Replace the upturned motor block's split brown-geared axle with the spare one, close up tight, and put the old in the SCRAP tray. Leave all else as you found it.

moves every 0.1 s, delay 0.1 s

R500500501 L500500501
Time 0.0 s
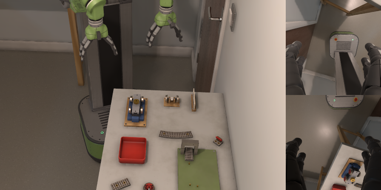C542 R452746590500600500595500531126t518426647i518574647m482574647r482426647e418712653 L526746617500600500405500469126t518574647i518426647m482426647r482574647e511710688

B500498503
B499493511
R499499500 L499499500 B499485522
B498477533
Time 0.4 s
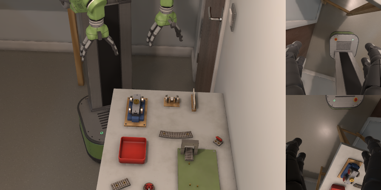C542 R453747590500600500594500533126t518426647i518574647m482574647r482426647e417712653 L526747618500600500405500467126t518574647i518426647m482426647r482574647e510710689

B498470542
B498464552
B498458560
B498453567
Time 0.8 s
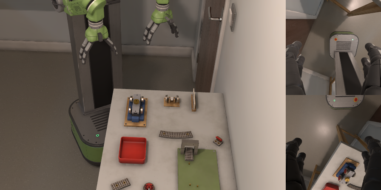C542 R453746586500600500589500545126t518426647i518574647m482574647r482426647e410712645 L521746624500600500411500455126t518574647i518426647m482426647r482574647e498710691

B498449573
B498447578
B498445580
B499444581
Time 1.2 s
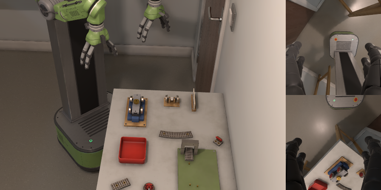C542 R454746581500600500577500564126t518426647i518574647m482574647r482426647e400712629 L512746633500600500423500437126t518574647i518426647m482426647r482574647e476710693

B499444581
B498446578
B498448575
B498451571
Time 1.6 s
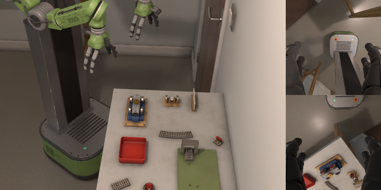C542 R457746575500600500560500580126t518426647i518574647m482574647r482426647e393712609 L501746639500600500440500420126t518574647i518426647m482426647r482574647e451710689

B498456565
B498461556
B498467547
B498474538
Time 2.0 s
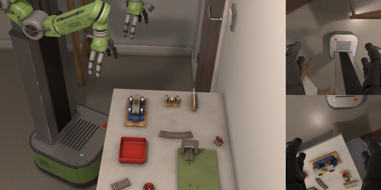C542 R460746571500600500545500590126t518426647i518574647m482574647r482426647e391712592 L492746642500600500455500410126t518574647i518426647m482426647r482574647e433710682

B499481528
B499488517
B500495507
hold
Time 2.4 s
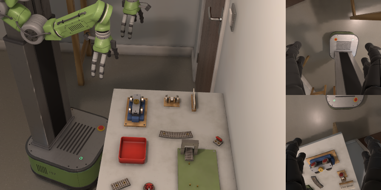C542 R461747569500600500538500593126t518426647i518574647m482574647r482426647e391712584 L488746643500600500462500407126t518574647i518426647m482426647r482574647e425710678

hold
hold
hold
hold
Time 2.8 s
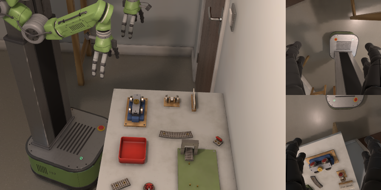C542 R462746570500600500538500593126t518426647i518574647m482574647r482426647e391712584 L489747643500600500462500407126t518574647i518426647m482426647r482574647e425710677

R505500502t500503500i500497500m500497500r500503500
R513500505t500509500i500491500m500491500r500509500
R525500508500503500500t500512500i500489500m500489500r500512500
R533500507500508499500t500510500i500489500m500489500r500511500
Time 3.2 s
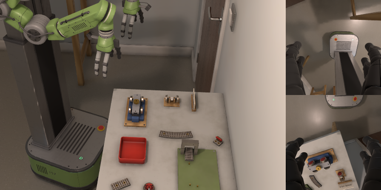C542 R466747571500600500538500592118t518433647i518567647m482567647r482433647e394712583 L488746643500600500462500407126t518574647i518426647m482426647r482574647e425710677

R531501497499521498500t500507500i500489500m500489500r500511500
R523503484498535497500t500505500i500489500m500489500r500511500
R514504477498543497500t500505500i500489500m500489500r500511500e514506495
R508503475497544497500t500506500i500489500m500489500r500511500e508501496
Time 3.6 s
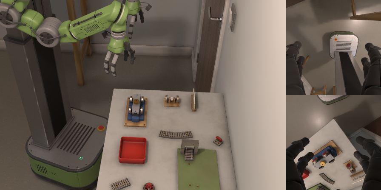C542 R478748568501600498569500572094t518443647i518553647m482553647r482447647e406714582 L489747643500600500462500407126t518574647i518426647m482426647r482574647e425710677

R506503475496544497500t500507500i500489500m500489500r500511500e507499496
R505504476496543498500t500508500i500489500m500489500r500511500e509499496
R506504478496543499500t500509500i500489500m500489500r500511500e511498495
R507504479496544499500t500509500i500488500m500488500r500512500e512495495 Le500501500
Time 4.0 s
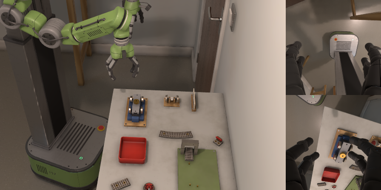C542 R481750557501600492599500516072t518452647i518540647m482540647r482460647e409714580 L489746643500600500462500407126t518574647i518426647m482426647r482574647e425710677

R507504480496544500500t500509500i500488500m500488500r500512500e514495494
R506503480496544500500t500509500i500494500m500494500r500506500
R506503482496543501500t500512499i500494499m500494499r500505499
R507503482496543501500t500512499
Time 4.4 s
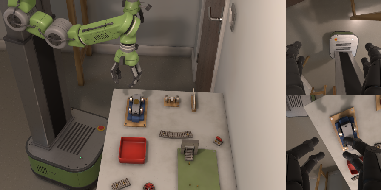C542 R484751548493599489588500453049t518464647i518529647m482529647r482472647e416712577 L489746643500600500462500407126t518574647i518426647m482426647r482574647e425710677

R508504483497543502500t500506499i500487497m500487497r500513497
R509504484498543502500t500501500i500499500m500499500r500501500
R509503485498539502500t500503500i500497500m500497500r500503500
R508502487498534502500t500502500i500505501m500505501r500495501
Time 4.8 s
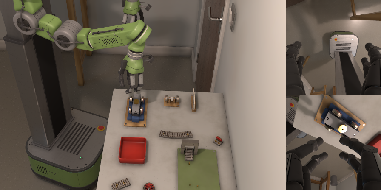C542 R488753541483598493543500410034t518472646i518522646m482522646r482478646e426711572 L489746643500600500462500407126t518574647i518426647m482426647r482574647e425710677

R506501491499525501500
R503501495499516501500
R501500498500508500500
hold
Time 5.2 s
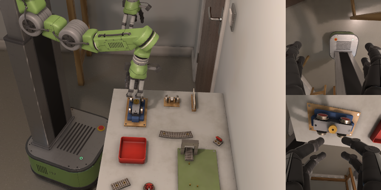C542 R490754538479598497511500401035t518474646i518525646m482525646r482475646e433708568 L489746643500600500462500407126t518574647i518426647m482426647r482574647e425710678

hold
hold
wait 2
R499499501
R498498501
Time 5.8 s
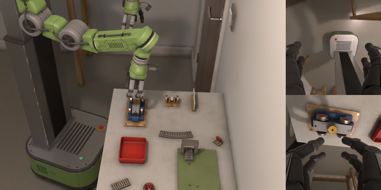C542 R490754538479598498511500401035t518474646i518525646m482525646r482475646e433708567 L489746643500600500462500407126t518574647i518426647m482426647r482574647e425710678

hold
hold
hold
R499504501
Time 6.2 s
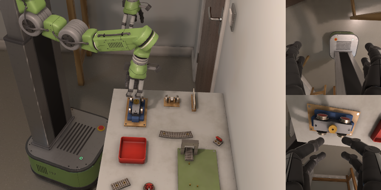C542 R490754538479598498511500401035t518474646i518525646m482525646r482475646e433707567 L489746643500600500462500407126t518574647i518426647m482426647r482574647e425710678

R499510501
R500516501
R500520501
R499521501
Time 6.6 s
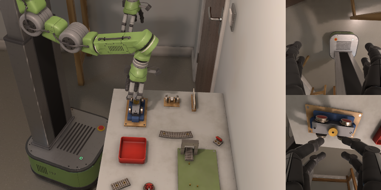C542 R490759538479598498511500401035t518474646i518525646m482525646r482475646e433711567 L489746643500600500462500407126t518574647i518426647m482426647r482574647e425710677

R499519500
R499514500
R498509501
R499504501
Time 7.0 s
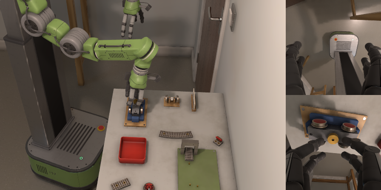C542 R490767538479598498511500401035t518474646i518525646m482525646r482475646e432717568 L489746643500600500462500407126t518574647i518426647m482426647r482574647e425710678

hold
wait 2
R499498500t500505500i500495500m500495500r500505500
R499498500499500500500t500510500i500490500m500490500r500511500
Rt500511500i500489500m500489500r500511500
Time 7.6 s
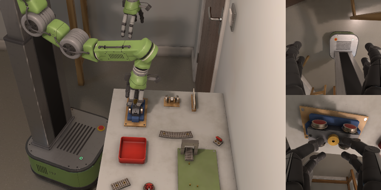C542 R490767538479598498511500401033t518475646i518525646m482525646r482475646e432718568 L489746643500600500462500407126t518574647i518426647m482426647r482574647e425710678

R499499500t500501500i500497500m500497500r500503500
Rt500504498i500493497m500494497r500506497
Rt500508496i500487494m500489495r500511495
Rt500511496i500485494m500487495r500513495
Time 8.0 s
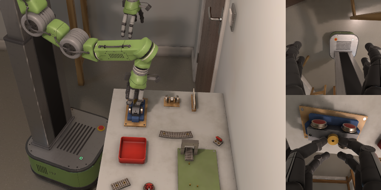C542 R490767538479598497511499401021t518481646i518518646m482515646r482485646e432718568 L489746643500600500462500407126t518574647i518426647m482426647r482574647e425710678

Rt500511496i500485494m500490496
Rt500512496i500485495m500494498r500505498
R499498500500498500500
R500498499500492500500
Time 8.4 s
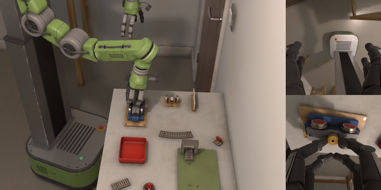C542 R490767538479598497511499401018t518483646i518517646m482506642r482494642e432718568 L489746643500600500462500407126t518574647i518426647m482426647r482574647e425710678

R500499498500484500500
R500499497500471499500
R501499496500458499500
R503499496500449500500
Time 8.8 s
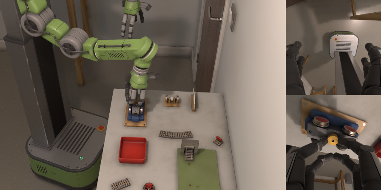C542 R490767537481598492535500406018t518482646i518516646m482506642r482494642e431718569 L489746643500600500462500407126t518574647i518426647m482426647r482574647e425710678

R504499496500444500500
R505499497500441500500
R505499498500441500500
R506499499500441500500
